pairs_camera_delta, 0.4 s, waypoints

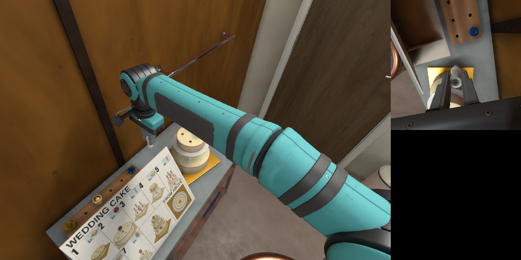R -158 31 682, -7 70 71, -80 -46 38, 18. Camera 763, 6 -69 -72

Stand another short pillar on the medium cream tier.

position x=+108 y=-37 z=+29 rotation rx=+0.9 ry=-0.9 rz=-1.8 grip=-5
